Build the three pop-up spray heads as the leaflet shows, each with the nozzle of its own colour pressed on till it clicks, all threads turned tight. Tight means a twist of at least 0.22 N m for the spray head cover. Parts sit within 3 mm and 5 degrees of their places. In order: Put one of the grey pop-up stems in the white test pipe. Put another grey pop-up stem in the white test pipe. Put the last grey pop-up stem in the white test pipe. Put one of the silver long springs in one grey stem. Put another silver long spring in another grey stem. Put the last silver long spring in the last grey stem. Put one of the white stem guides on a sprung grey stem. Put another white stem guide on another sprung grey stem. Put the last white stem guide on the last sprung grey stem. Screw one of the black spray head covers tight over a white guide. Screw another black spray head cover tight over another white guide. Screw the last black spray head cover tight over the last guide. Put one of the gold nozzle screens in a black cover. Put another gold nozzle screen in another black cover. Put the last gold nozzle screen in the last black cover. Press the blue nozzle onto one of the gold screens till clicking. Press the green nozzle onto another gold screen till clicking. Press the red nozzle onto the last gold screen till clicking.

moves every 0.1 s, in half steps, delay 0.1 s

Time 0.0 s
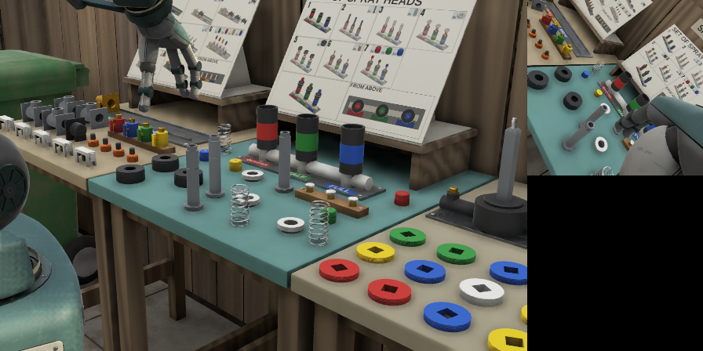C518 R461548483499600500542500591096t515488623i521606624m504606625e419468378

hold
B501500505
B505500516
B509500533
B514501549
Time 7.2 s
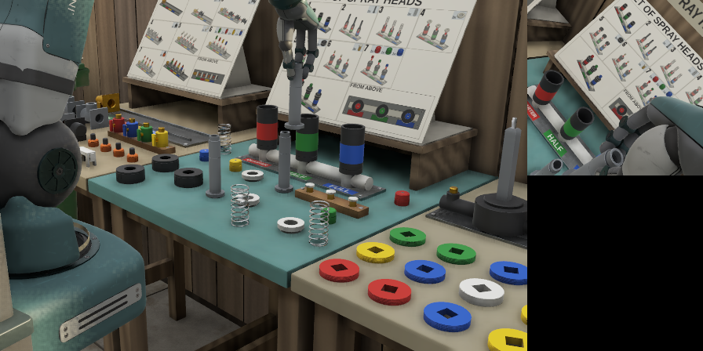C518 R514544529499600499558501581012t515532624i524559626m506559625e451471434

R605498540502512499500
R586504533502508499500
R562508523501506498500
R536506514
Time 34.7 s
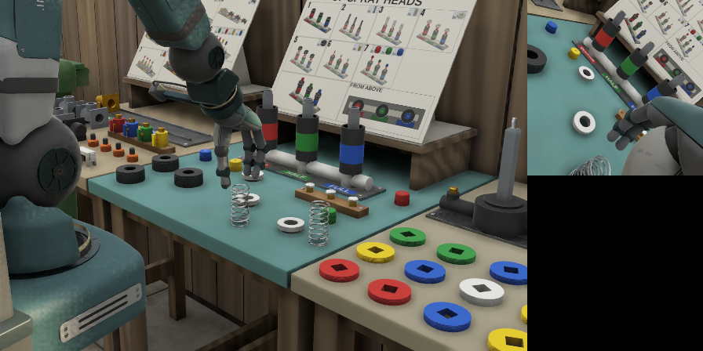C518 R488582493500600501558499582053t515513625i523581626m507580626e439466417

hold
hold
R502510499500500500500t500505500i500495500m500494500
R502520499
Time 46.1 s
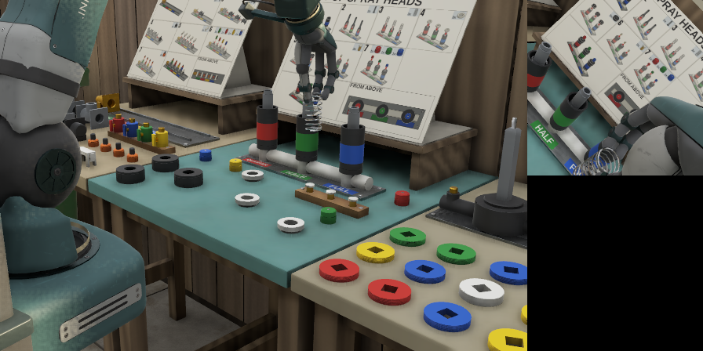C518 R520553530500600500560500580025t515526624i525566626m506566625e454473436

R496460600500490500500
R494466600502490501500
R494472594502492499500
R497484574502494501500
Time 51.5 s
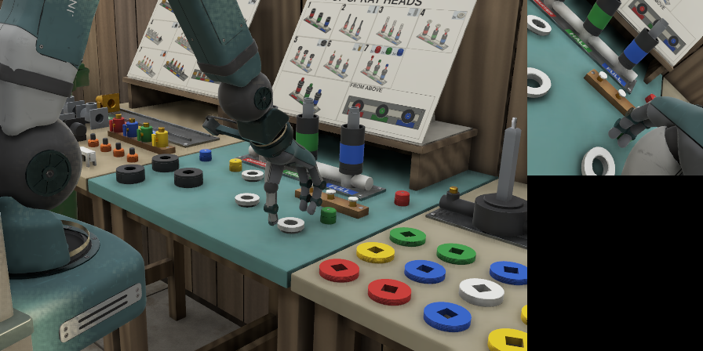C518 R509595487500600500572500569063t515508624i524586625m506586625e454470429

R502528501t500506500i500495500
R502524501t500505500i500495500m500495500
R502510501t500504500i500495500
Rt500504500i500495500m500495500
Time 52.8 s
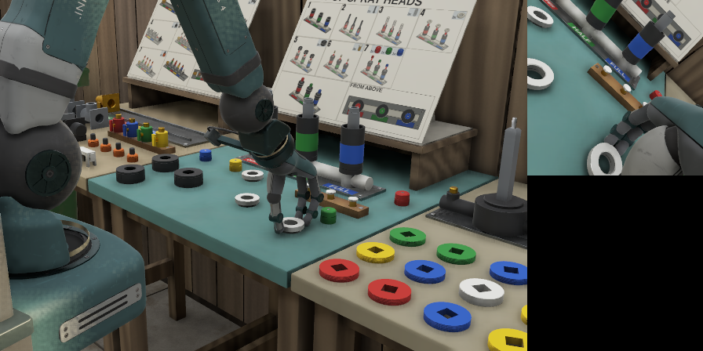C518 R509599487500600500572501569038t515520625i524572626m506573625e457472432

R519438532500498500500t501511498i499493499m500494499
R528424551500496500500
R537422565500496500500
R539424570500496500500t501511498
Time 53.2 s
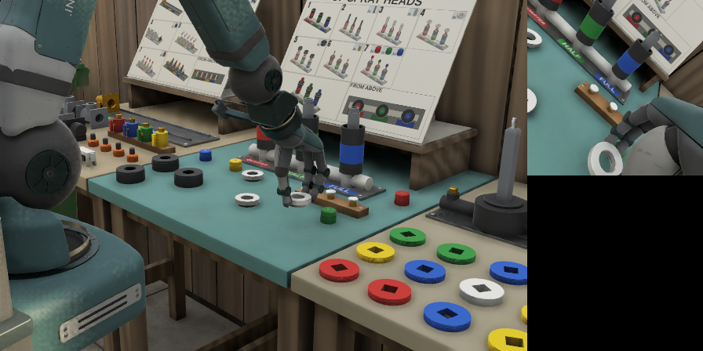C518 R513587493500600500571500570035t515522624i524572625m506572625e453470429

R542428575501494498500
R542432577
R543434580502496501500
R545438582500496500500
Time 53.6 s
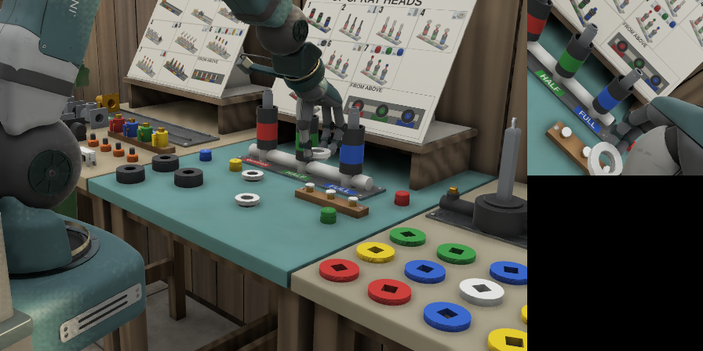C518 R522572508500600500569500573035t515521624i524572626m506572625e454471431

R546442584500496500500
R546446584502496499500
R548454585502496499500
R547464583
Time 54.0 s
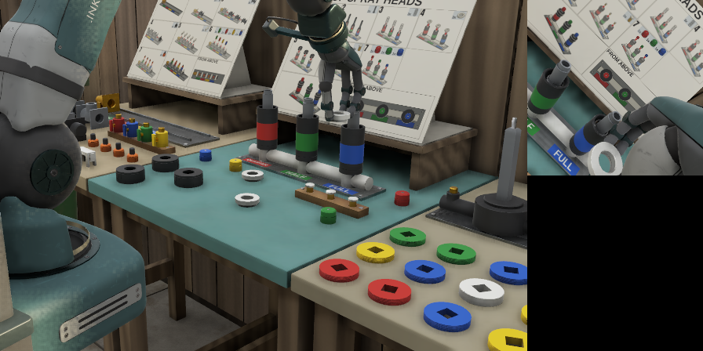C518 R532560525500600500567501575035t515521624i524572626m506572625e460476440

R535488565500498500500
R520508541
R510512517
R503504505502500499500
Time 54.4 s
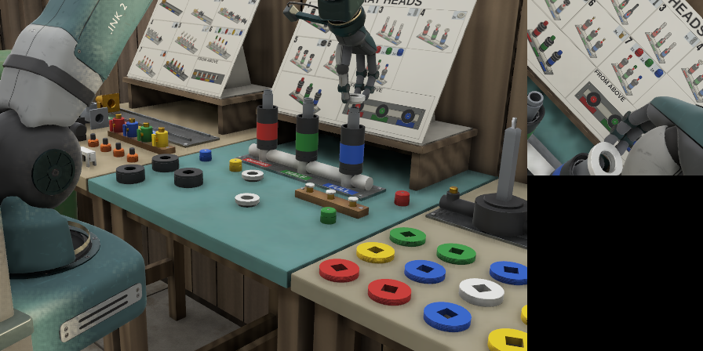C518 R539557538499600499565501576035t515521624i524572626m506572625e467483449

R500500500
hold
R500502500
R501508498
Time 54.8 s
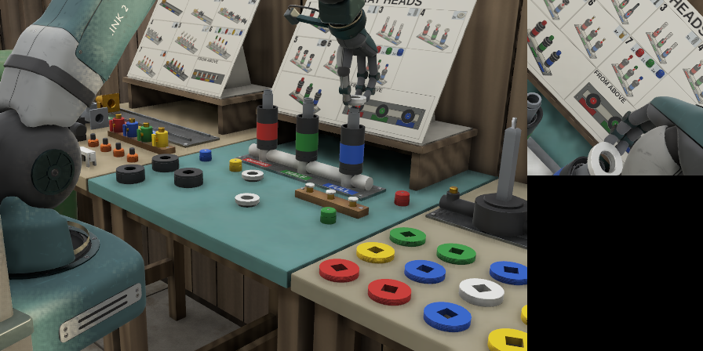C518 R540558539500600500565500576035t515521624i524572626m506572625e468483449

R501516498
R502520499
R502524501
R500534500
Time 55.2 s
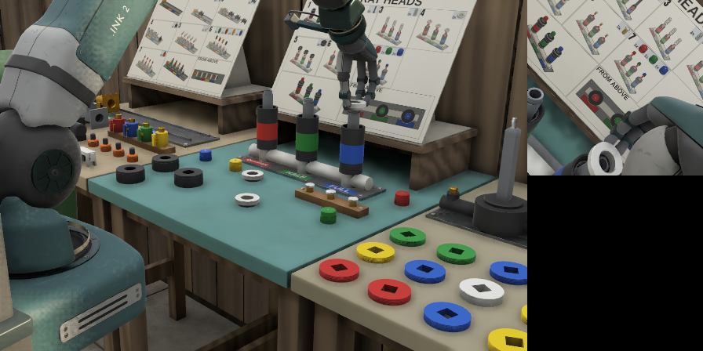C518 R540560539500600500565500576035t515521624i524572626m506572625e468484450

R498542499
R500536500
R500524500
R500514500
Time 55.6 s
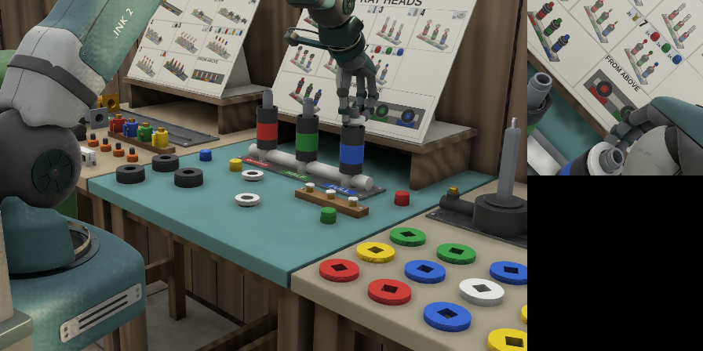C518 R540567539500600500565500576035t515521624i524572626m506572625e469485451

hold
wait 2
R500500500t501506499i499496499m500497499
R500502500t499500500i500499500m500499500
Rt500498500i500502500m500502500
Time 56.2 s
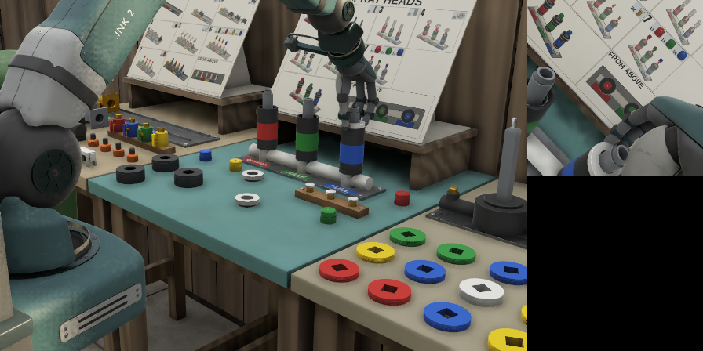C518 R540569539500600500565500576036t515521624i524572625m506572625e470486452

R500498500t500496500i500505500m500505500
R500480500t500490500i500512500m500511500
R498458499t500487500i500513500m500513500
R487436493500498500500t500491500m500509500
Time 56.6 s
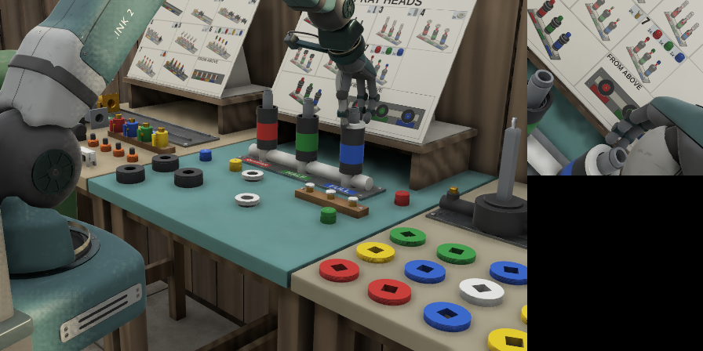C518 R540567539500600500565500576050t515514624i524580626m507579625e470485451

R471430484i500504500
R443458473500496500500
R419494462500492500500
R410522458498490499500
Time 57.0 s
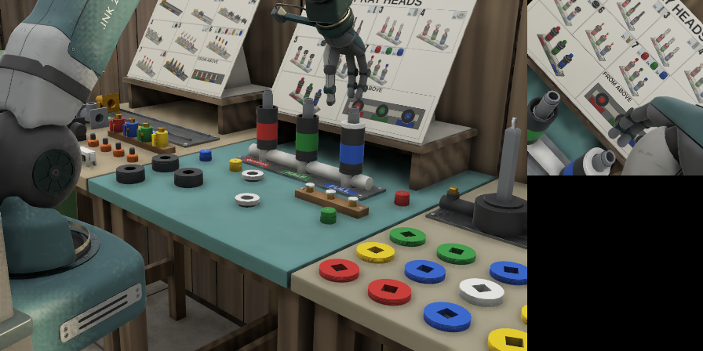C518 R531557535500600500564500577063t515508624i524586626m507586625e464479446

R410534456498492501500
R412544458499492502500
R413550461500492500500
R418556464500490500500
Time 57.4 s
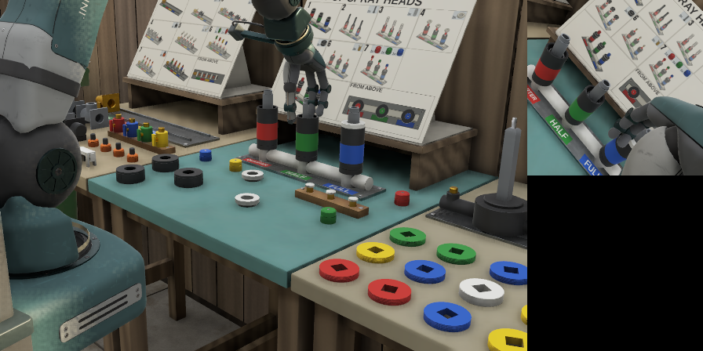C518 R513564526500600500558499581063t515508624i524586626m507586625e454473437

R424562466498490501500
R428570469498490501500
R433576470499492502500
R446582476500494500500
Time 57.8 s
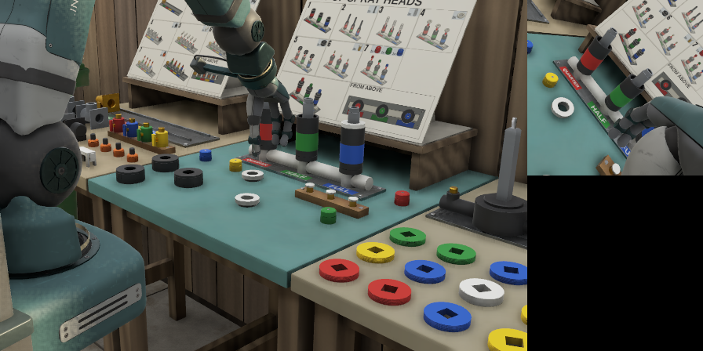C518 R498578519500600500553500585063t515508624i524586626m507586625e449471434

R459582483500494500500
R475570491
R486548496
R496526499
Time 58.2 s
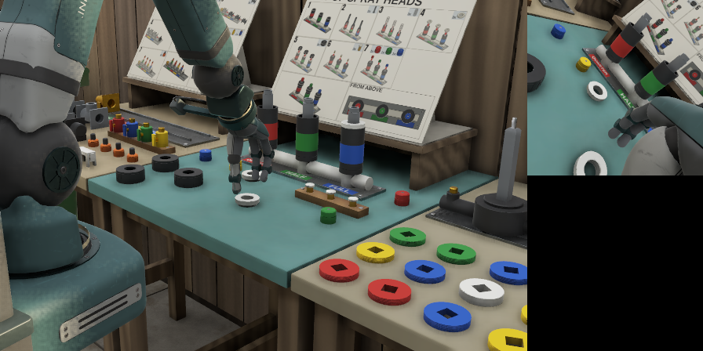C518 R491593516500600500550500587063t515508624i524586626m507586625e451473439

hold
hold
R500498500
hold
hold
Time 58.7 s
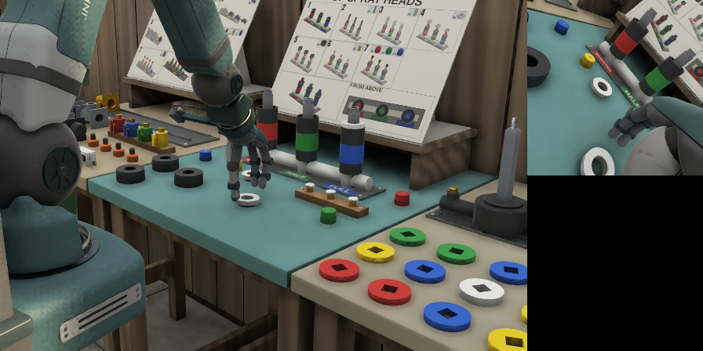C518 R490595516500600500550500587063t515508624i524586626m507586625e452474441

R500516500t500506500i500496500m500495500
R500530500
R500526500i500496500m500495500
R500510500500500500500t500505500i500495500m500495500
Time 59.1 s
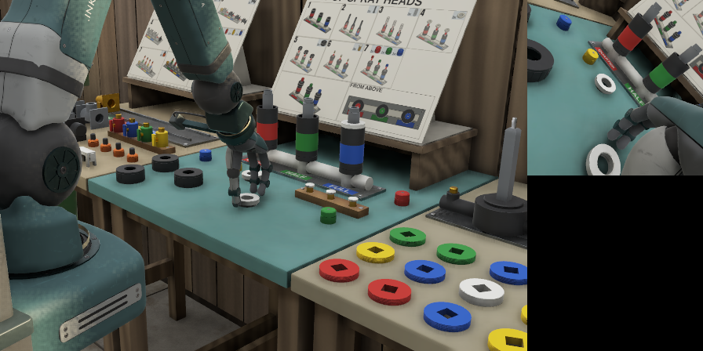C518 R490599516500600500550500587055t515512624i524583626m507582625e453475443

Rm500495500
Rt500504500i500495500m500495500
Rt500504500i500495500m500495500
Rt500504500i500494500m500495500
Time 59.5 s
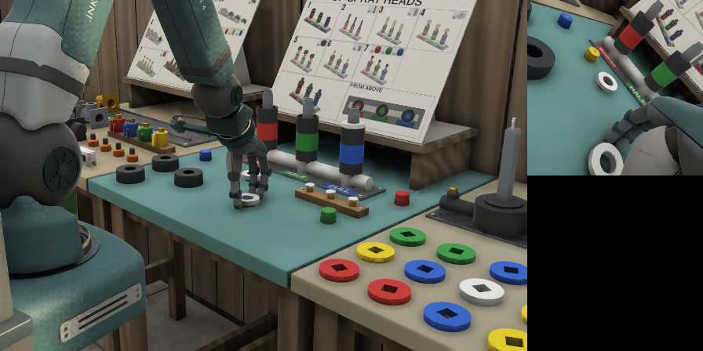C518 R490599516500600500550500587046t515516624i524578626m506576625e454475444

Rt500504500i500494500m500495500
Rt500504500i500494500m500495500
Rt500499500i500494500m499500500
R500496500t500501500i500499500m500499500
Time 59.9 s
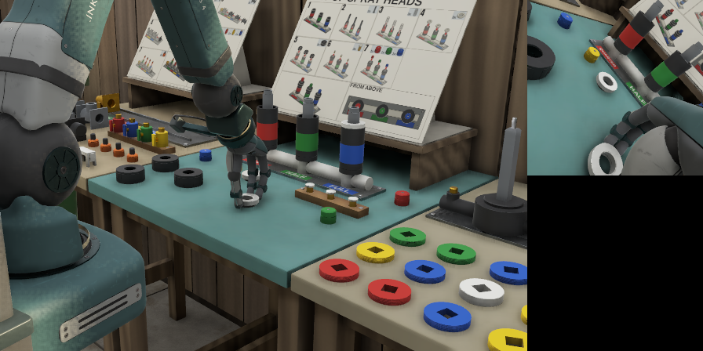C518 R490599516500600500550500587038t515519625i524571626m506572626e453475444

R501480502t501506499i500498499m500498499
R504460507t501512499i499497499m500495499
R513436520t501510499m500496499
R524420535i499495499m500495499
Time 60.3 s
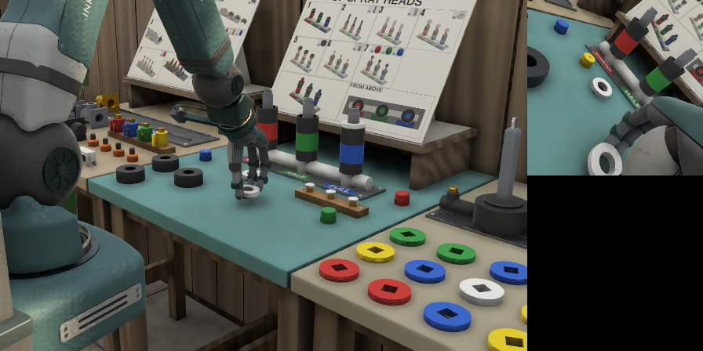C518 R491594517500600500550500587036t515520625i524571626m506571625e452474442

R532414550i500494499
R537418557500502500500
R540424562
R543430565
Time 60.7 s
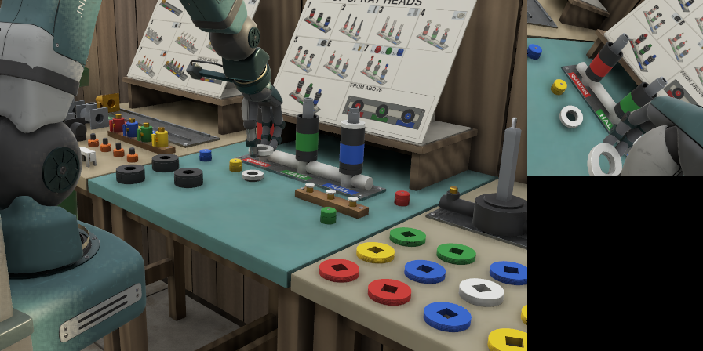C518 R498577527500600500550500586036t515520625i524570626m506571625e450472438

R546434570
R547438572
R547442574
R549446575500502500500
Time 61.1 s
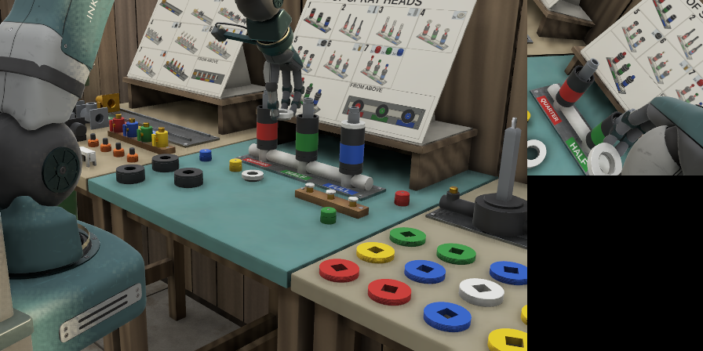C518 R507563542500600500551500586036t515520625i525570626m506570625e454475444

R550458577
R549472575t500510498i499495499
R537494555
R522510533t500512498i499494499m500495499
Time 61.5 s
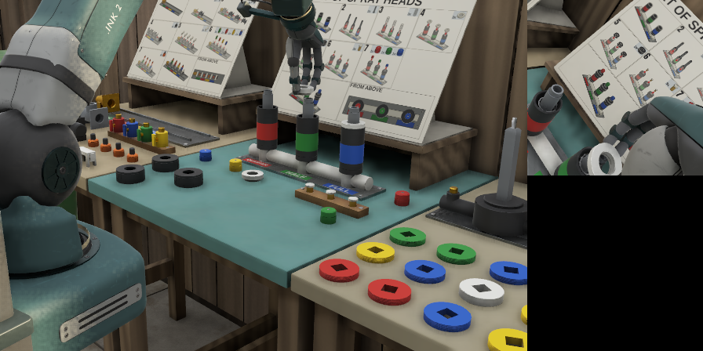C518 R517556557499600499551501586036t515520625i524570626m506571625e461483455

R509512515t501512498
Rm500494498
R500500500502500499500
hold
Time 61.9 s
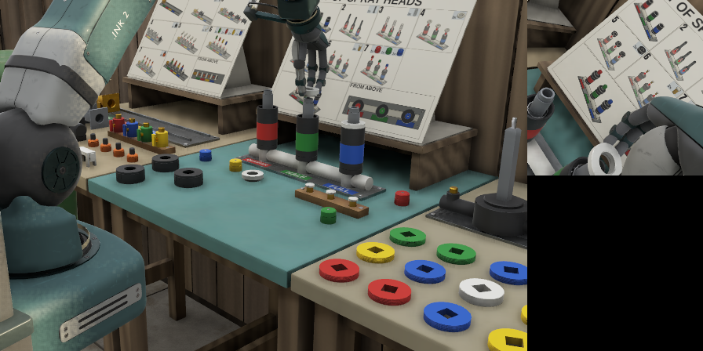C518 R519557560500600499551501586035t515520625i524570626m506570625e463487459

hold
R500502500
R500502500499498498500i499493498
R500502500499496498500
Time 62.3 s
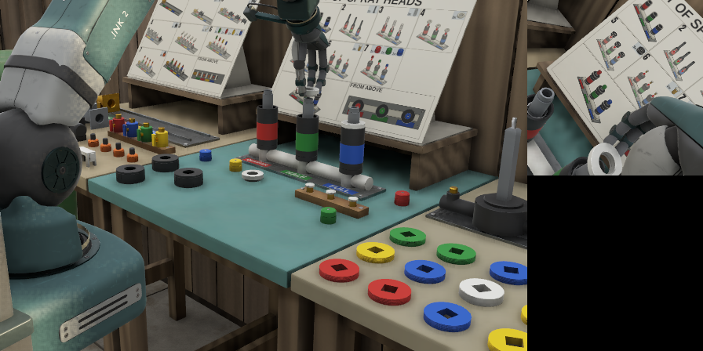C518 R519558559500600500551500586035t515520625i524570626m506570625e463487458

R500502500499496498500t501513497
R500502500499496498500i499494499
R500504500499496498500
R500506500
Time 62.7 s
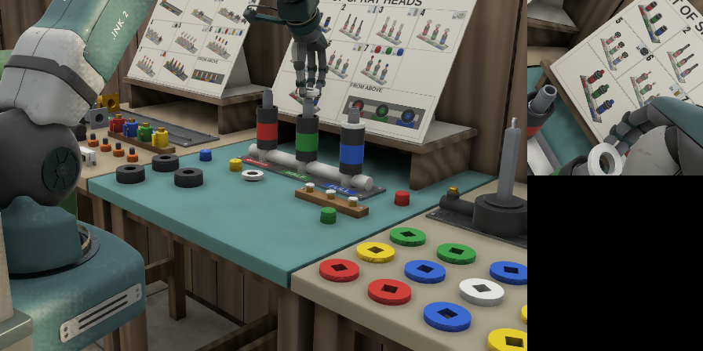C518 R520558559502600499548500587035t515520624i524570625m506570625e463487459

R500510500
R500516500
R500522500
R500534500
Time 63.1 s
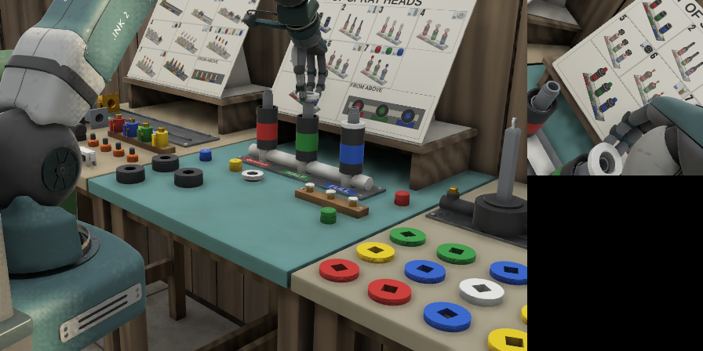C518 R519561560503600499548500588035t515520624i524570626m506570625e463488459

R500542500
R500536500
R500526500
R500512500
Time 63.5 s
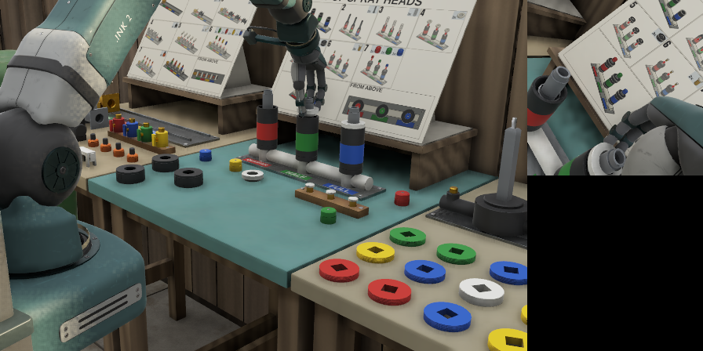C518 R519568560503600499548500588035t515520624i524570626m506570625e464489460

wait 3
R500500500
Rt501506499i499496499m500497499
R500502500t500501500i500499500m500499500
Rt500498500i500502500m500502500
Rt500496500i500505500m500504500
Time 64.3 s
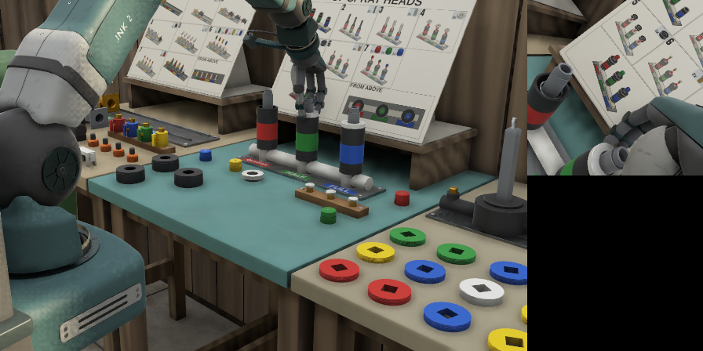C518 R519569560503600499548500588036t515519624i524570625m506571625e464489461

R500488500t500490500i500513500m500512500
R500468500t500487500i500515500m500515500
R491448496500498500500t500492500i500510500m500511500
R473438491
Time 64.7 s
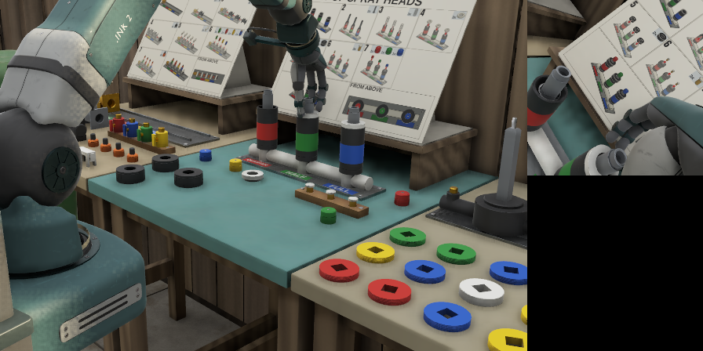C518 R520567560503600499548500588056t515511624i524582626m506581625e464489460

R449458482500496500500
R426500474501494502500
R418542472501494502500
R422566475499494504500
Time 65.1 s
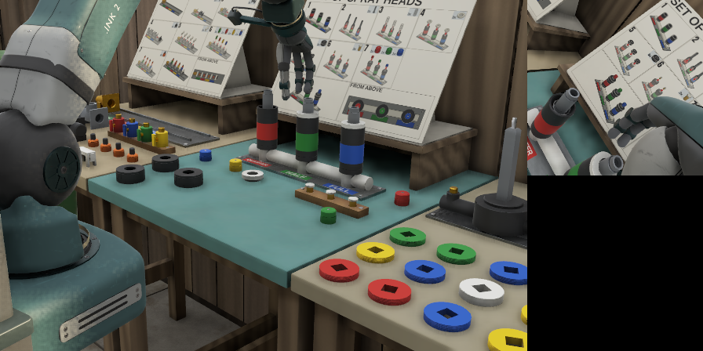C518 R510559556502600500545499589064t515507624i524586626m506586625e458483455

R435582481499494502500
R446594484499494502500
R459598489499496502500
R471600492
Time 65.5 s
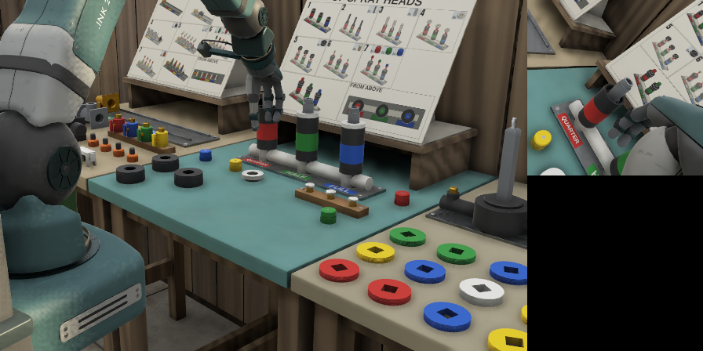C518 R496575552501600500541500591064t515507624i524586626m506586625e455481454

R483586495
R490566497
R496538499
R498516499500500500500
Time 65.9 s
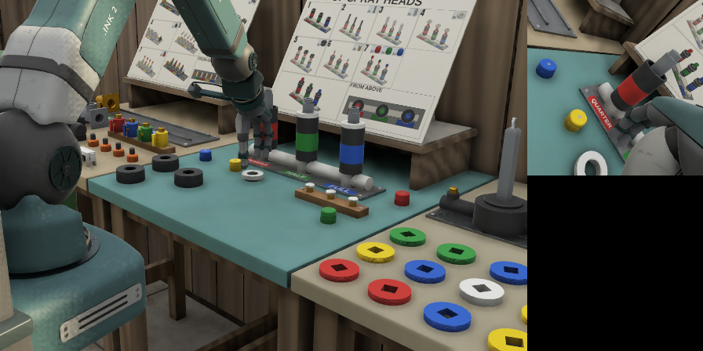C518 R492593551500600500541500591064t515507624i524586626m506586625e456485460

hold
R500500500
hold
R502508501t500506500i500496500m500495500
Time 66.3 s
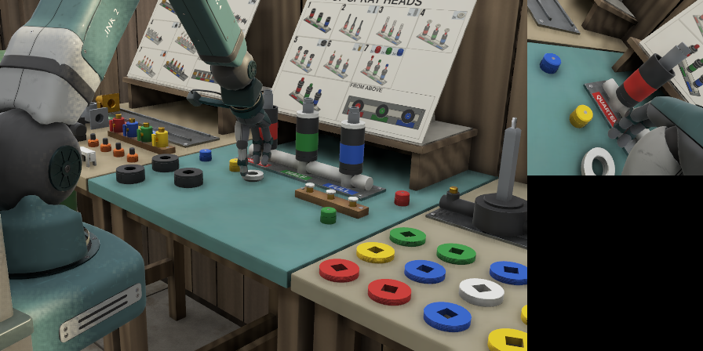C518 R492595551500600500540500591064t515507624i524586626m506586625e456486461

R500524500
R500528500t500506500i500496500m500495500
Rt500505500i500495500m500495500
Rt500504500i500495500m500495500
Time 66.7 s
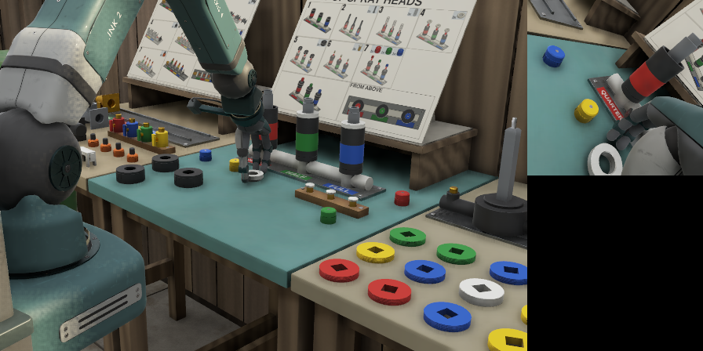C518 R492599551500600500540500591053t515513624i524582626m506581625e457488463

R500500500t500504500i500495500m500495500
Rt500504500i500495500m500495500
Rt500504500i500494500m500495500
Rt500504500i500494500m500495500
